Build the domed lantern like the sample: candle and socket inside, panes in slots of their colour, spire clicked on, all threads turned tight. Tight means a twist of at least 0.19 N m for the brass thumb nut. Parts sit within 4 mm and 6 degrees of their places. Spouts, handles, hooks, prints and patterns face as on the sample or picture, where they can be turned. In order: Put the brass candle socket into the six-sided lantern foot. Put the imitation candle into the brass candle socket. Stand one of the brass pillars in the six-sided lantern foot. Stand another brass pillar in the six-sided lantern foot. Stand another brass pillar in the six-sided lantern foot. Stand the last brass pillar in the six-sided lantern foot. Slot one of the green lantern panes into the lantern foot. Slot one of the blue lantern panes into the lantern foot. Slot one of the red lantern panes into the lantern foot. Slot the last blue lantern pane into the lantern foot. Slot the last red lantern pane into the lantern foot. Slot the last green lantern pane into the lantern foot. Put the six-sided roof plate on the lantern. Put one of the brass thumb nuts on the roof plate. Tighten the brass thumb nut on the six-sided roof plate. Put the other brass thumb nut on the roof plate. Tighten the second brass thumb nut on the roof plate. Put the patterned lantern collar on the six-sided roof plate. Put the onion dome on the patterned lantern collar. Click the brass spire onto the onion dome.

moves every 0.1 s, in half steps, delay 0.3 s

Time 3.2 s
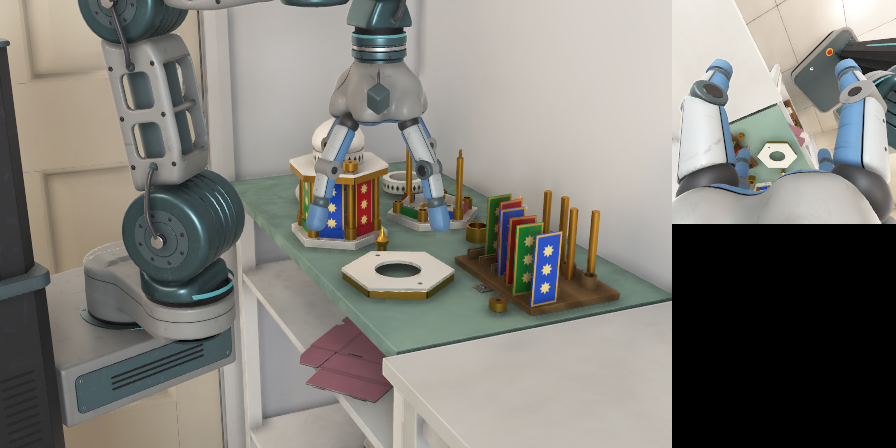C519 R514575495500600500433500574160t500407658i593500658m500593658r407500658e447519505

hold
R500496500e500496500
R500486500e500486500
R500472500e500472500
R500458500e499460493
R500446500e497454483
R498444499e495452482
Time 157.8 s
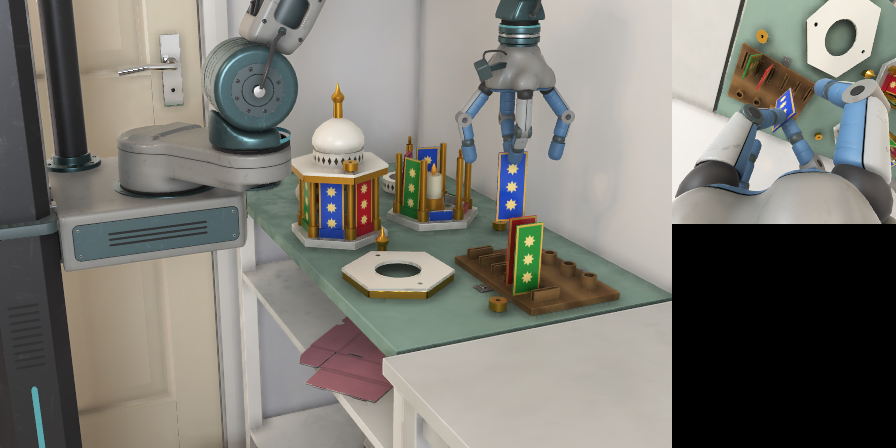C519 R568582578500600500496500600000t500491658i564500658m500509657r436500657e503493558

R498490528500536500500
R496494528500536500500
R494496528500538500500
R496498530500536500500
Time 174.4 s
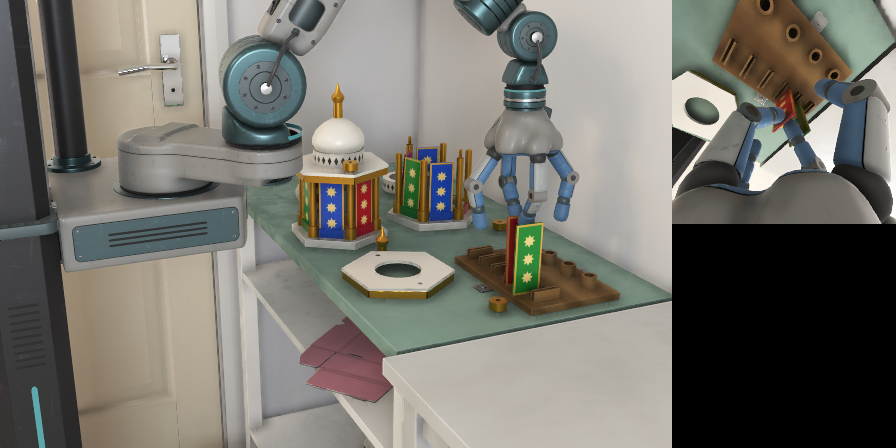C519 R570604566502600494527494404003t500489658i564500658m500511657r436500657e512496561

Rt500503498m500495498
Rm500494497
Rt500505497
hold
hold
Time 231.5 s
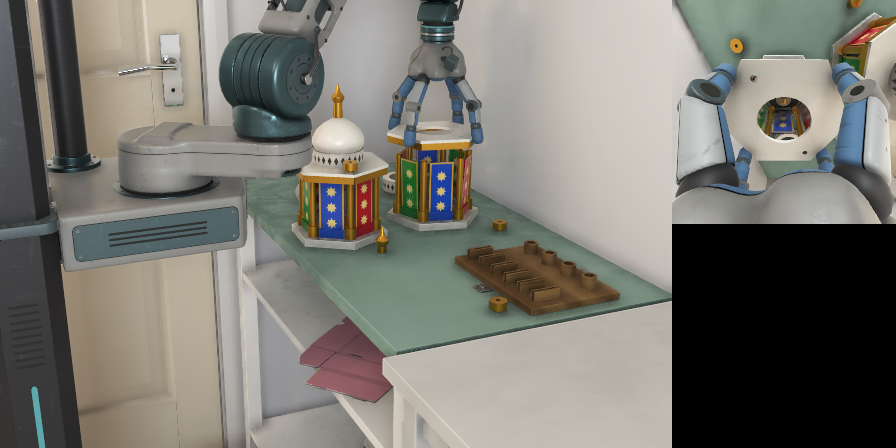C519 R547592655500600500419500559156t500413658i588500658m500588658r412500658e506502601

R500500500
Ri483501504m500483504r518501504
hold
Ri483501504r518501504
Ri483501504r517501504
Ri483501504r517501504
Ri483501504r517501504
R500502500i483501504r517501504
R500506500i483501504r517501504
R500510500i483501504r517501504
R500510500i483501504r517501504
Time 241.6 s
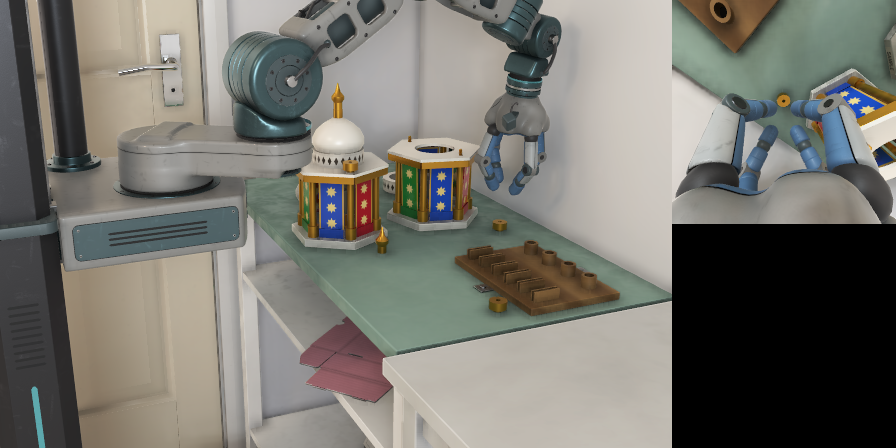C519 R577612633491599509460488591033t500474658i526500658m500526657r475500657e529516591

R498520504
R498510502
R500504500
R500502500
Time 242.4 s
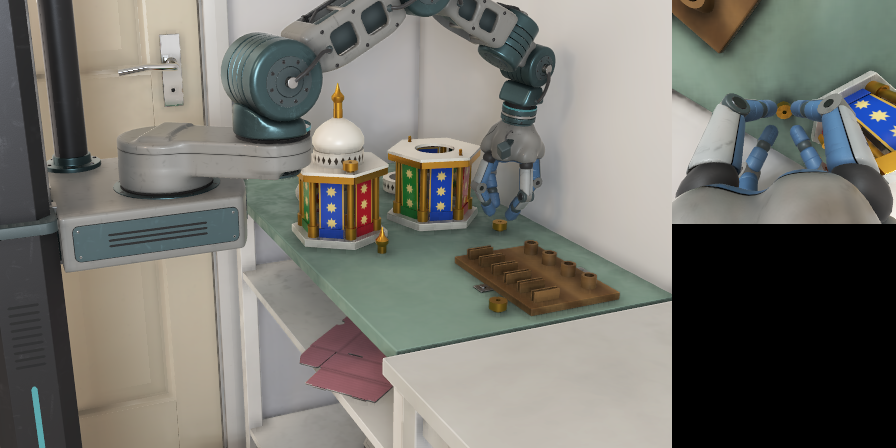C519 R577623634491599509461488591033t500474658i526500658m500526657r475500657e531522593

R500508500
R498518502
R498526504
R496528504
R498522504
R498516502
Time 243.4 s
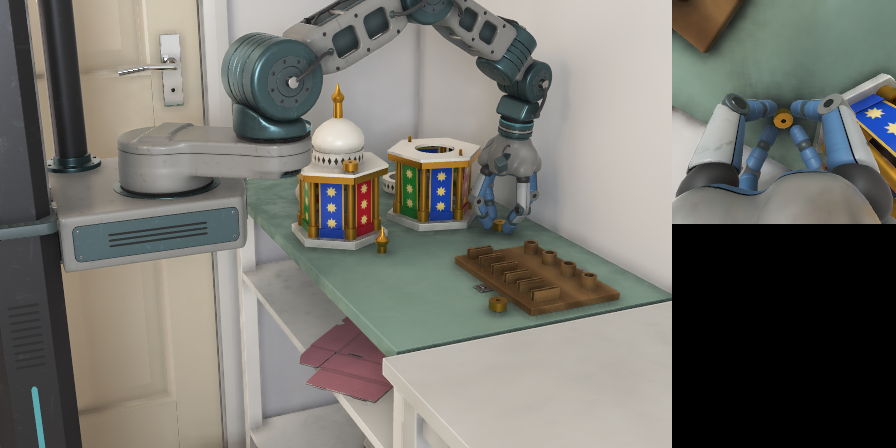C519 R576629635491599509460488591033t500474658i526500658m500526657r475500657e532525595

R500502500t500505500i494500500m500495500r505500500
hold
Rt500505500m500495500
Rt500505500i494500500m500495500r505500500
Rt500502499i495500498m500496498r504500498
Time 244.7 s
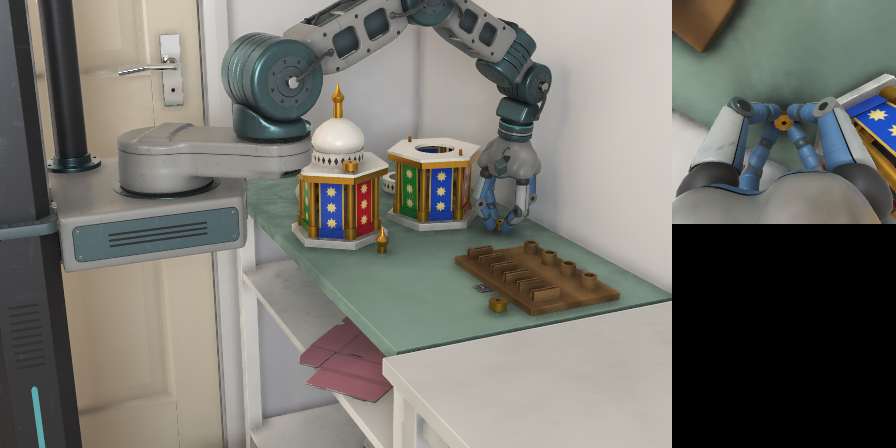C519 R576630635491599509461488591019t500481657i519500657m500520657r480500657e532526595

R504456496
R504438494
R505420490
R505408490
R507400491
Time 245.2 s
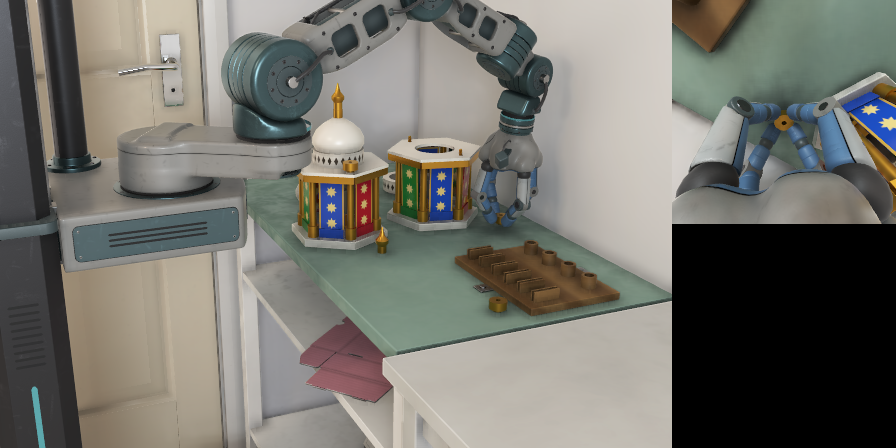C519 R576625635491599510461488591019t500481657i519500657m500520657r480500657e531523594

R505396492500498500500
R503394490500492500500
R501392490500486500500
R497394492498478502500
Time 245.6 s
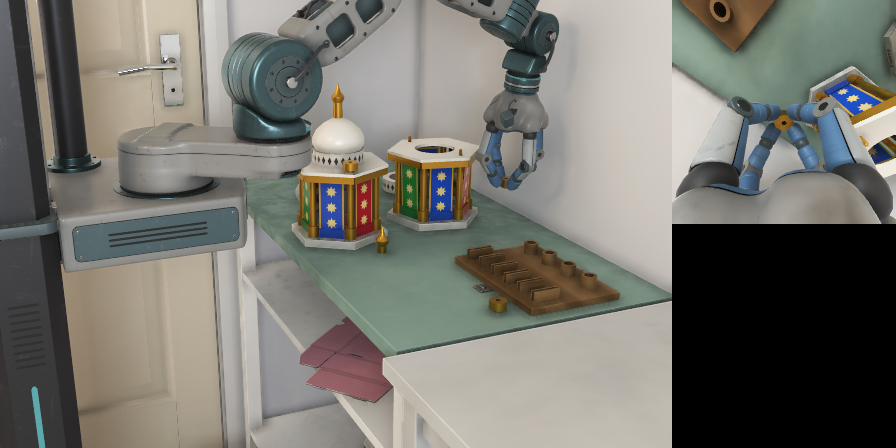C519 R577606633492599510461488591019t500481657i519500657m500520657r480500657e527514591

R492400495498472502500
R492428497498476500500
R492460497500484500500
R490476497500490502500
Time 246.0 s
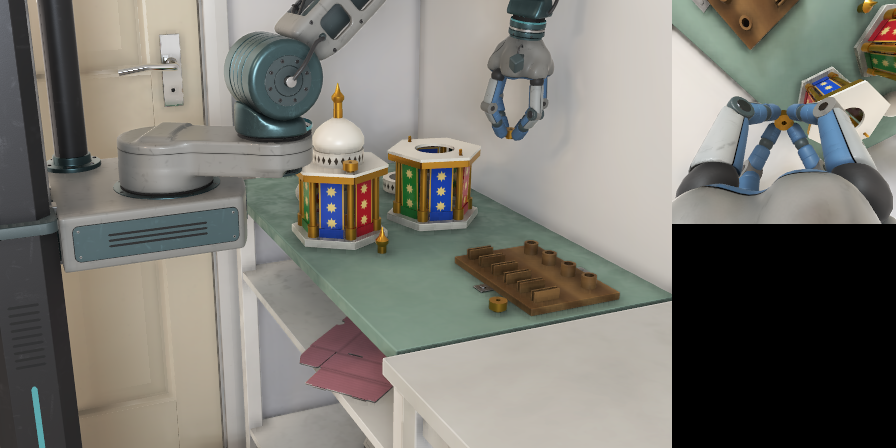C519 R577583631491599509452488587019t500481657i519500657m500520657r480500657e524507588

R490476499500492502500
R492476501500492500500
R490476497500490500500e483492537
R482480497500490500500e477488532
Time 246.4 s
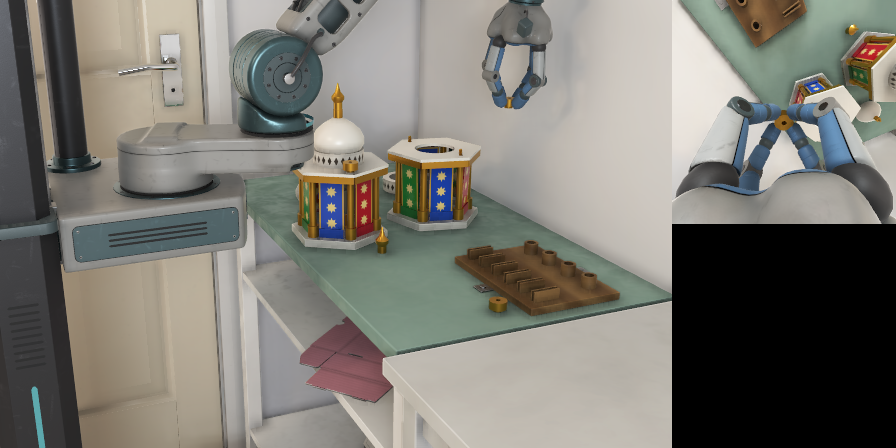C519 R576572630491599507441489580019t500481657i519500657m500520657r480500657e523504590

R473484506498490502500e474488518
R472488504498488502500e476494522
R470500502500488500500e480514543
R463516509500486500500
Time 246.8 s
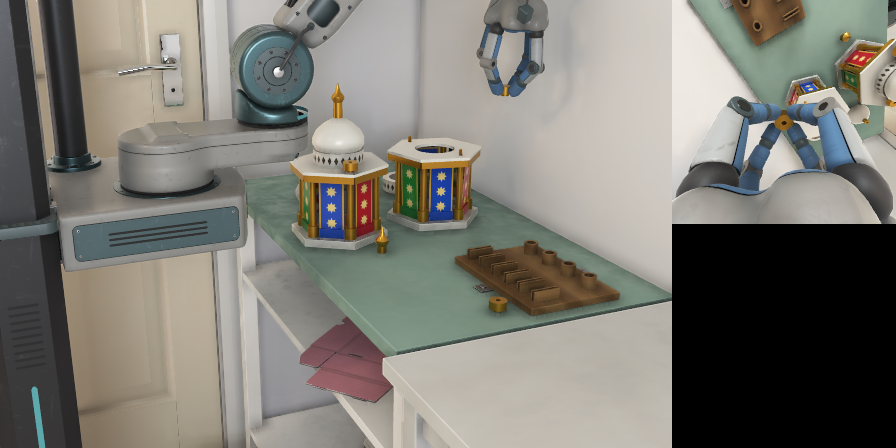C519 R573567631490599507435489575019t500481657i519500657m500520657r480500657e520502597

R461528509498486500500
R464532503498486502500
R455546508500480502500
R442560517500474500500
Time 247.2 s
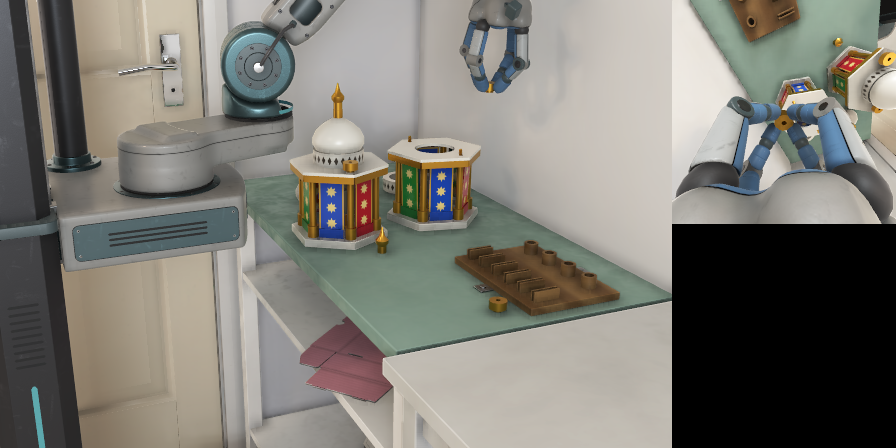C519 R566566632490599505428489569019t500481657i519500657m500520657r480500657e516504604

R432566525498470500500
R425564532498468502500
R436552543500470502500
R449532554500472502500
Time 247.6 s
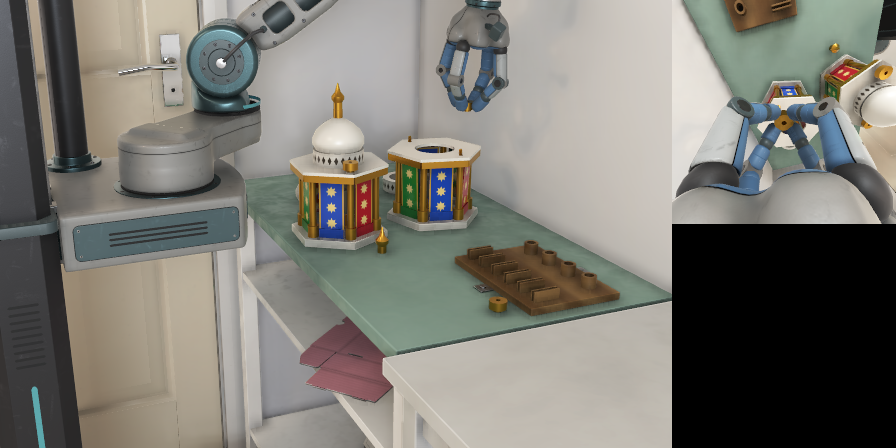C519 R557576634489599504419489558019t500481657i519500657m500520657r480500657e509514612

R465504563500474502500e461500537
R480484573500476502500
R485474581500478500500e484470545
R489478587500480500500e490474547
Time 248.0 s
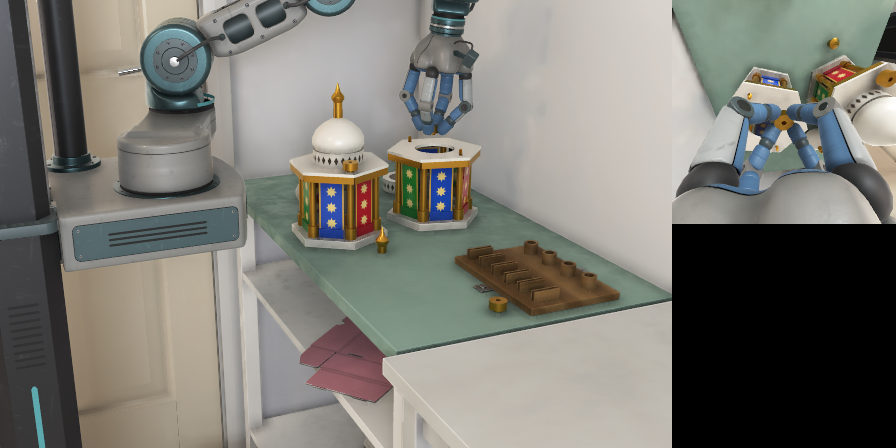C519 R543587643488599501408488538019t500481657i519500657m500520657r480500657e498524619

R486494577500486500500
R486512555
R489526531
R493524513
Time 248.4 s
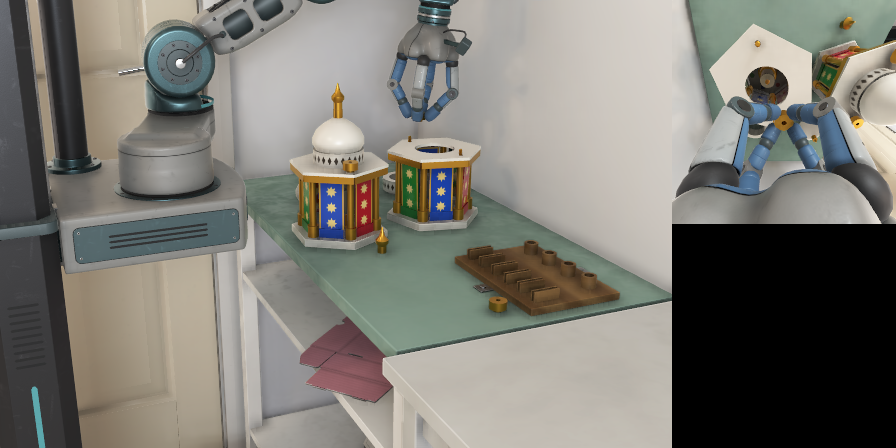C519 R540583660487599498403487523019t500481657i519500657m500520657r480500657e494519628

R496520502
R498514498
R500508500t500512494i480499489m499479488r522499488
R500506500
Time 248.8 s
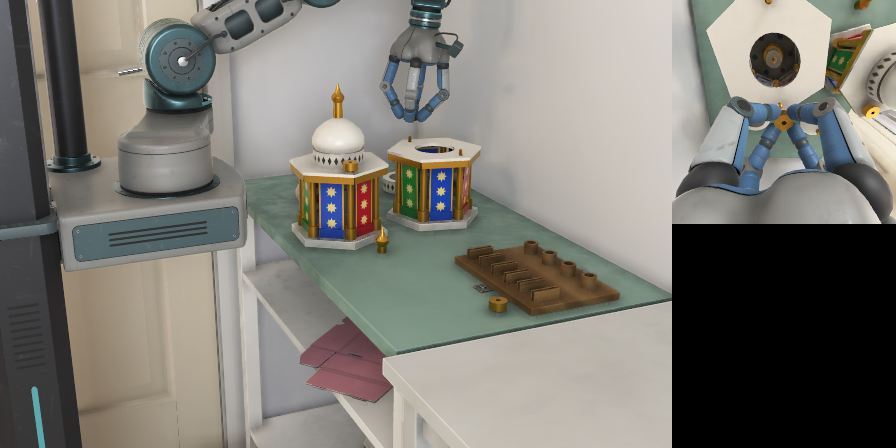C519 R537587668487599498403488520019t500481657i519500657m500520657r480500657e494523633

hold
hold
R500500500
hold
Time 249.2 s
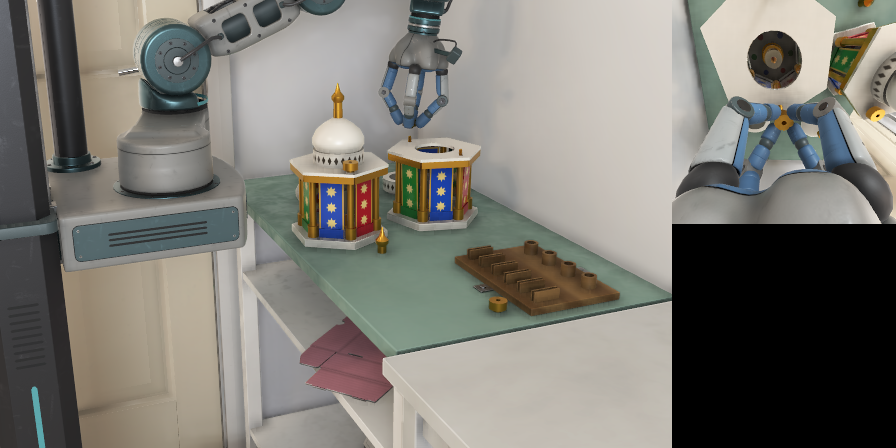C519 R537590668487599498403488520019t500481657i519500657m500519657r480500657e493525633

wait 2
Ri480499489m499479489r522499488
Ri480499489m499479489r522499488
Ri480499489m499479489r522499488
Ri480499489m499479489r522499488
Ri480499489m499479489r522499488
Ri480499489m499479488r522499488
R500504500i480499489m499479488r522499488
R500508500i480499489m499479489r522499488
R500510500i480499489m499479489r522499488
R500510500i480499489m499479489r522499488
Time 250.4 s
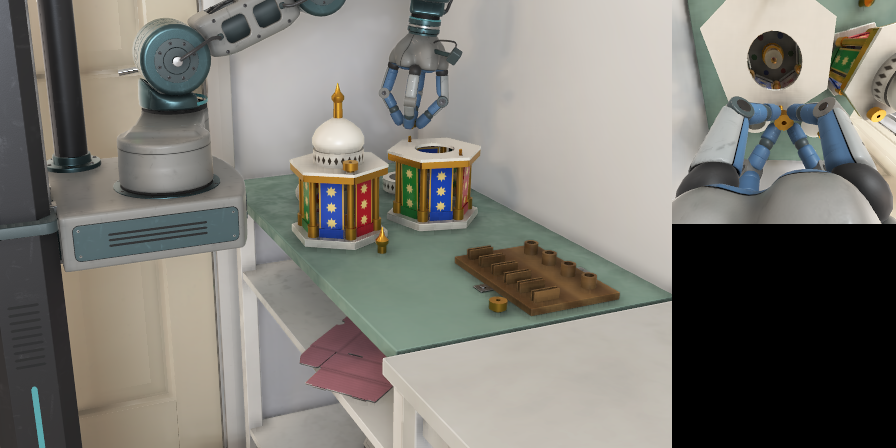C519 R537590668487599498403488520019t500481657i519500657m500519657r480500657e493526633

R500510500i480499489m499479489r522499488
R500510500i480499489m499479489r522499488
R500512500i480499489m499479488r522499487
R500510500i480499489m499479488r522499487
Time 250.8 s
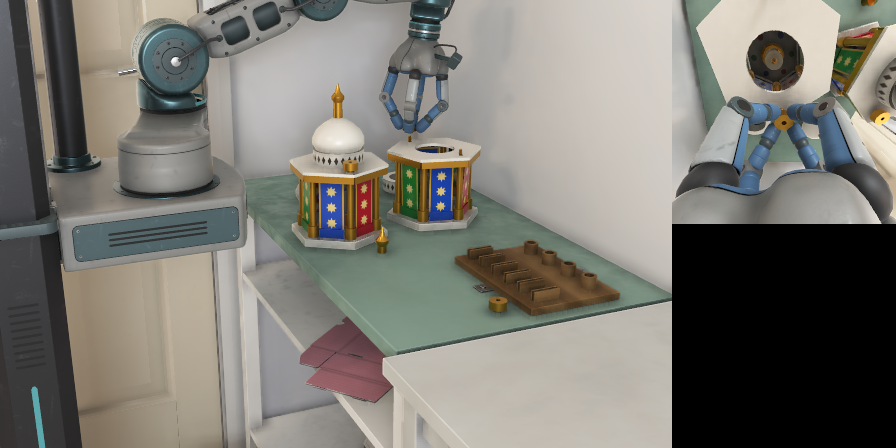C519 R537592668487599498403488520019t500481657i519500657m500519657r480500657e493528633

R500510500i480499489m499479488r522499488
R500510500i480499489m499479489r521499488
R500510500i480499489m499479489r521499488
R500508500i480499489m499479489r521499488
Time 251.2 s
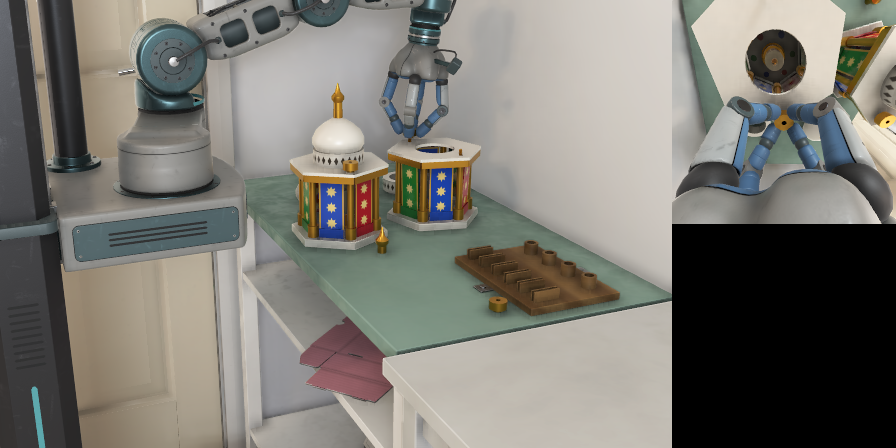C519 R537594668487599498403488520019t500481657i519500657m500519657r481500657e493530633

R500506498i480499489m499479488r521499488
Ri480499489m499479488r521499488
Ri480499489m499479488r521499488
Ri480499489m499479488r521499488
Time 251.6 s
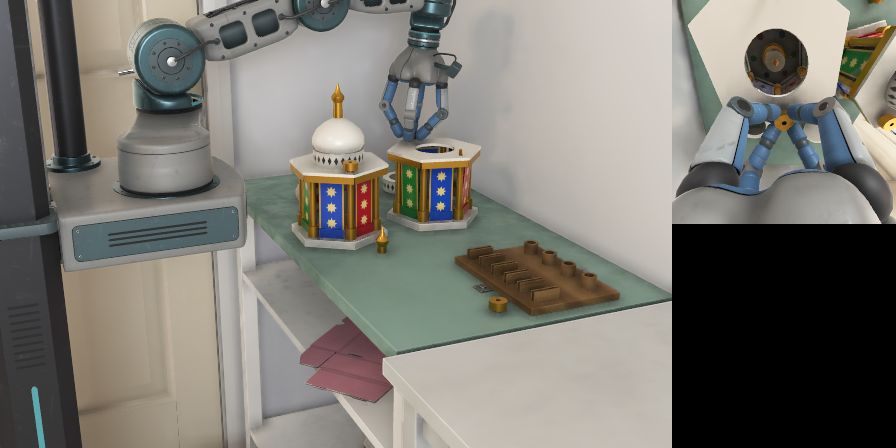C519 R537596668488599498403488520019t500481656i519500657m500520657r481500657e494532633

Rt500509495i484499492m499484491r516499491
R500504500t500503499i495500498m500494498r506500498
R500500500500500498500t500499500i501500500m500501500r499500500
R498500500501500492500t500497500i503500500m500503500r497500500
R498502500501500486500t500495500i505500500m500505500r495500500
R496502500501500484500
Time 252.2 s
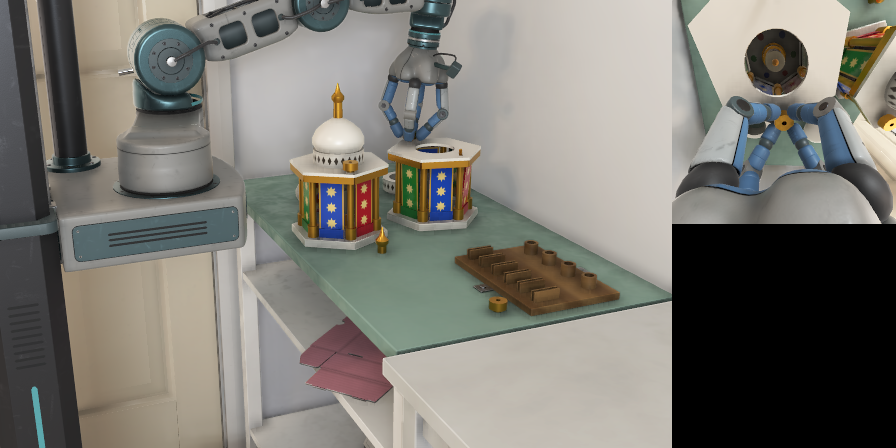C519 R537596668488599498403488520021t500481656i520500657m500520657r480500657e493532633

R496502500501500486500i504500500
R498500498501500490500t500498500i503500500m500502500
Rr499500500
Rt500498501r499500500
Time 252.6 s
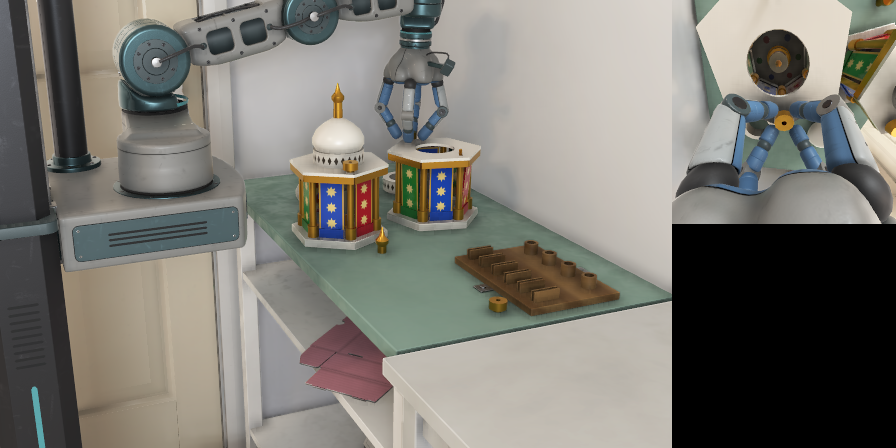C519 R537596668497600499402497520030t500476657i524500657m500525657r475500657e489537633

Ri501500500m500501500
R500500502500496500500r499500500e494498498
R500500500500478500500e494498500
R500500500500454500500
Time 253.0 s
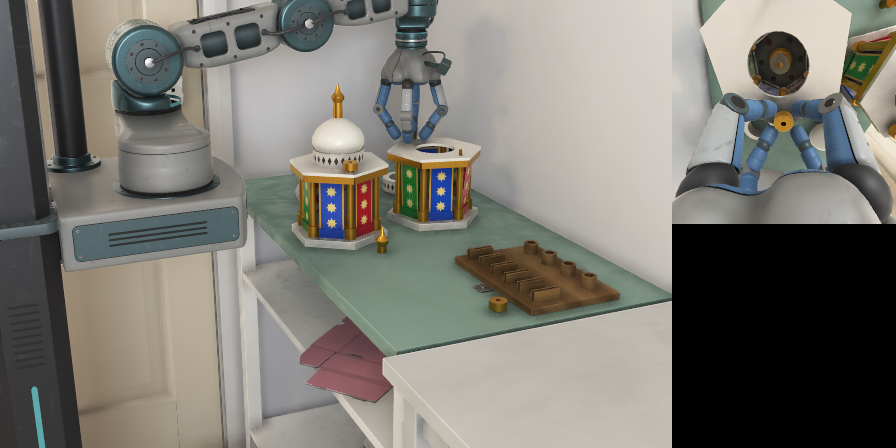C519 R537596668500600500402500520033t500474657i526500657m500526657r474500657e487540632

R500500500500426500500e500498500
R500500500500402502500e496498500
R498498500500392500500e498498500
R500500500502390500500e502500500
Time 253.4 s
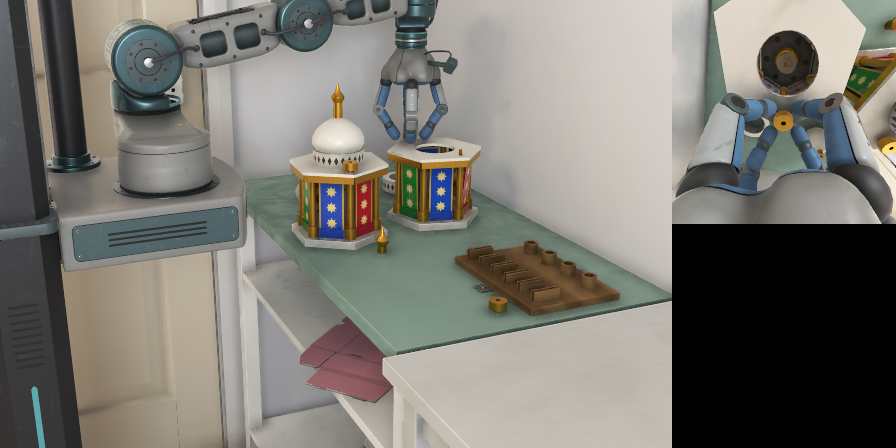C519 R537596668500600500400500496035t500473658i527500657m500527657r474500657e487540632

R502502500500390500500e506500500
R500498500500392500500e508500501
R500500500500412500500
R500500498500438500500e508500501
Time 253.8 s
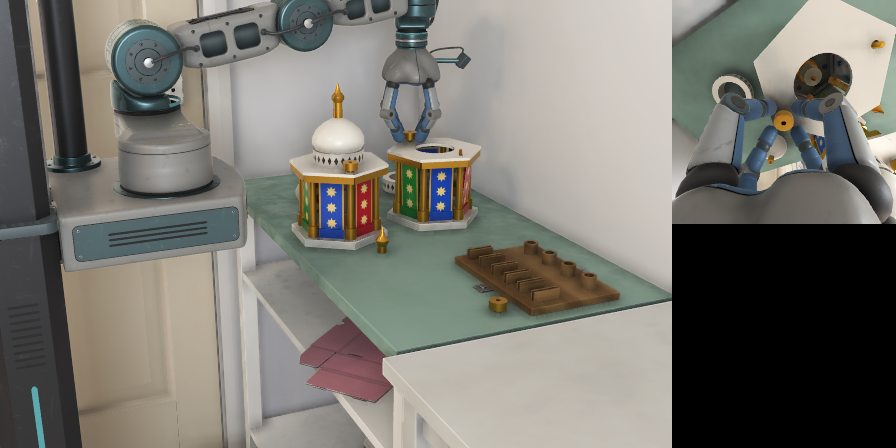C519 R537596668500600500432500427035t500473658i527500657m500527657r473500657e487540632

R500500498500466500500
R500500500
hold
hold
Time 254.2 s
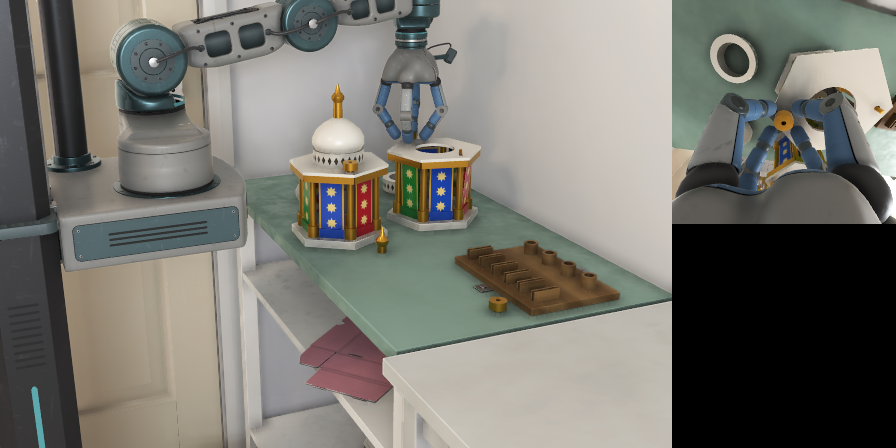C519 R537596668500600500483500401035t500473658i527500657m500527657r473500657e488540633

Rt500505500i495500500m500495500r504500500
hold
Rt500505500i495500500
Rt500505500i495500500m500495500r504500500
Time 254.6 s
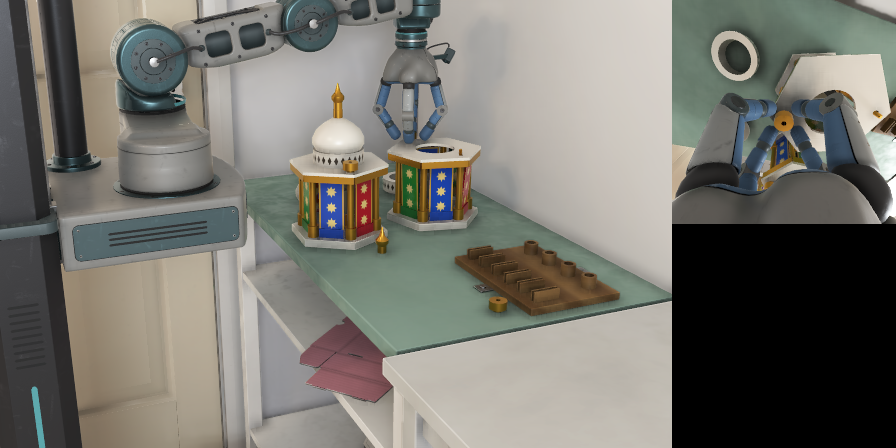C519 R537596668500600500485500401035t500473658i527500657m500527657r473500657e489540633

Rt500505500i495500500m500495500r504500500
Rt500501500i495500500
Rt500502499i499500499m500499499r499500500
Rt500508496i489500495m500489495r509500496
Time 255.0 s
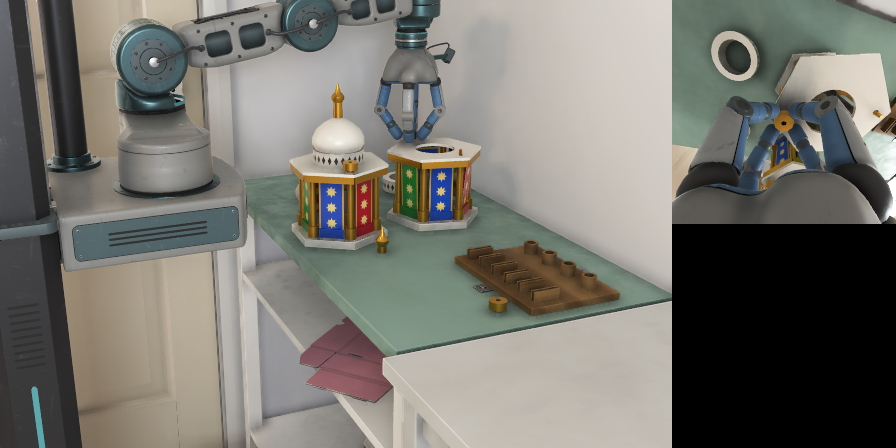C519 R537596668500600500485500401023t500479658i521500658m500521657r478500657e489540633

Rt500515492i480500489m500480489r519500490
Rt500519490i473500484m500473484r526500485
R500498498500504500500
R500498498500522500500r524500486
R500498500500544500500
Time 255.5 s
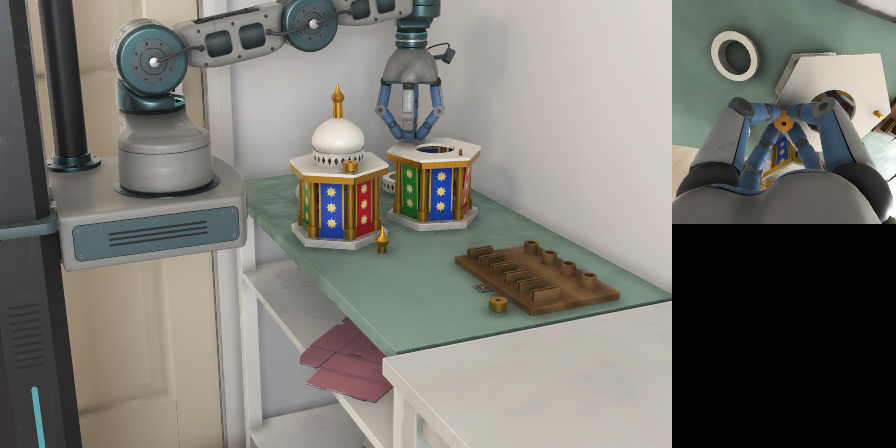C519 R537596668500600500485500401019t500481657i519500657m500519657r480500657e489540633

R500498500500572500500
R498498500500596500500
R498498500500606500500e466496497
R498498500500608500500
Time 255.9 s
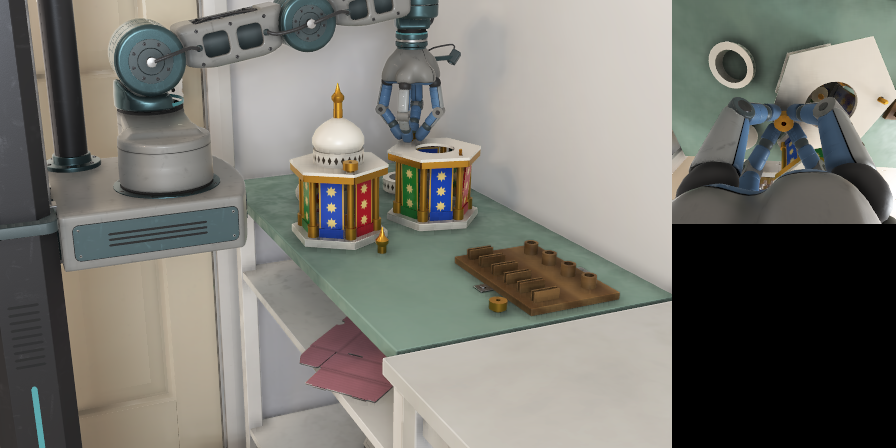C519 R537596668500600500463500407019t500481657i518500657m500519657r481500656e488540632

R498498500500608498500
R498498500498608498500
R498498500498608498500
R500498500500608500500
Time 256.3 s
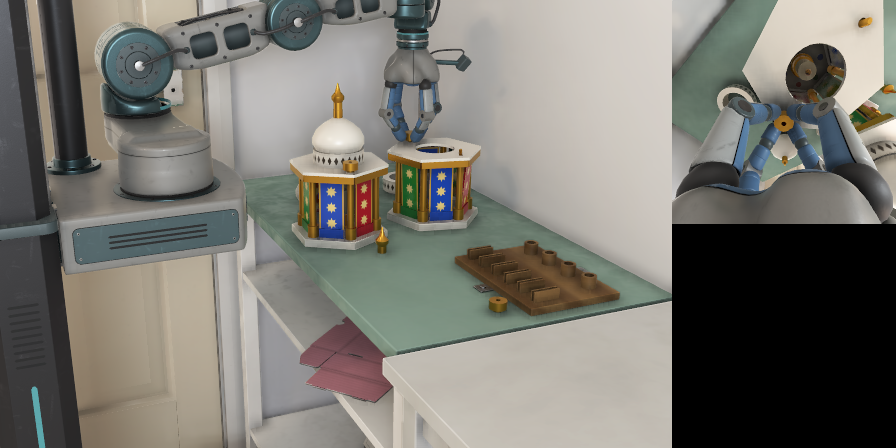C519 R537596668499600500408499460018t500481657i519500657m500519657r481500656e482539632

R500498500500606500500
R500498500498606500500
R500498500498608498500
R498498500500608498500
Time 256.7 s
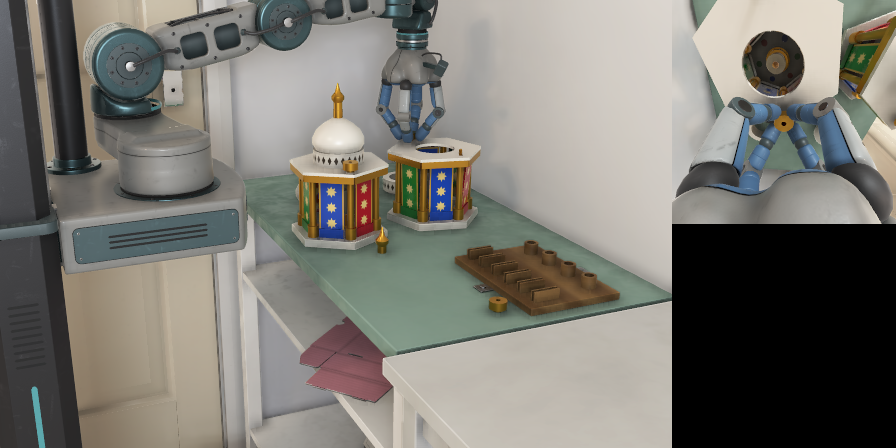C519 R537596668499600500408499538019t500481657i519500657m500519657r481500656e478539632

R500498500500608500500
R500498502500608500500
R500498500498606500500
R500498500500606500500
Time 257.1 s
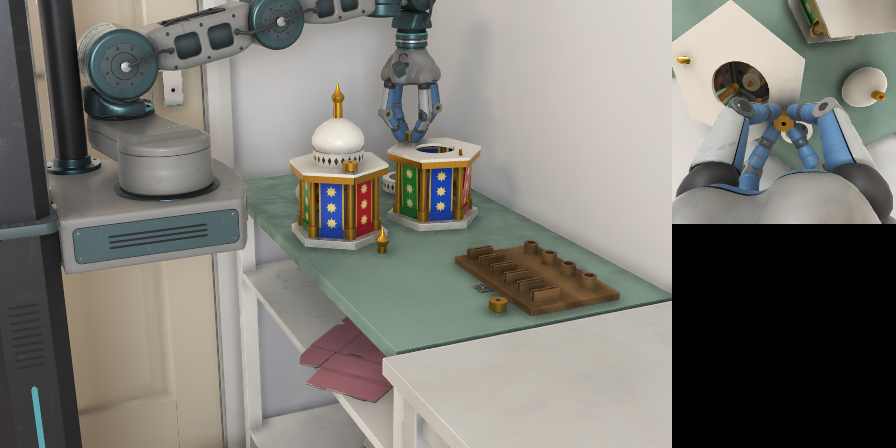C519 R537596668500600501463500593018t500481657i518500657m500519657r481500656e474539634

R500498500500608500500e498466500
R500498500500608500500e499426492
R500498500500608500500
R500498500500608500500
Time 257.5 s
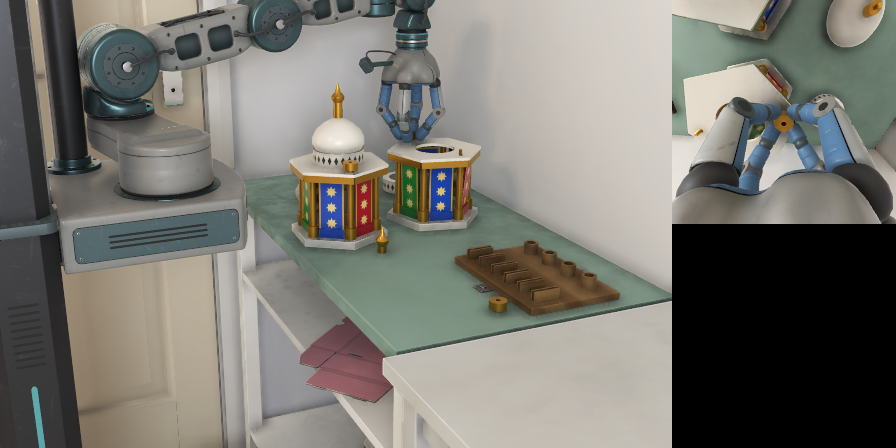C519 R537596668500600500540500592018t500481657i519500657m500519657r481500656e473540636

R500498500500608500500
R500498498500608500500
R500498498500608500500
R498498498500608500500
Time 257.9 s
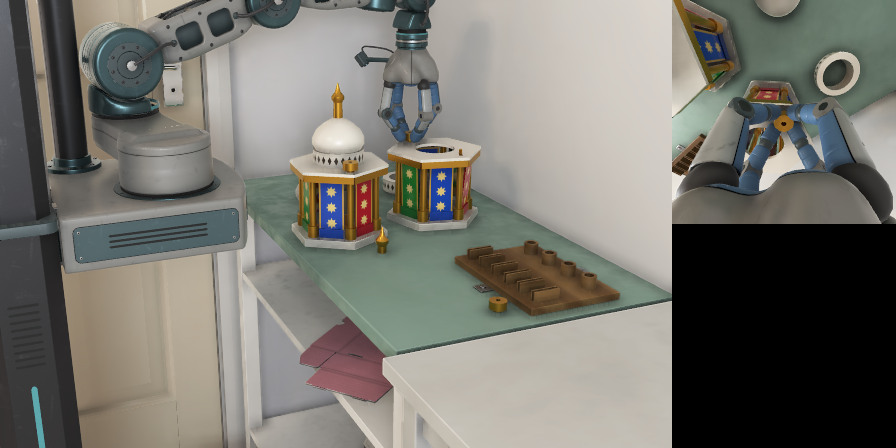C519 R537596668500600500594500535018t500481657i518500657m500519657r481500656e473531636

R498498498500608500500
R498498500500604500500
R498498500500586500500
R498498500500564500500
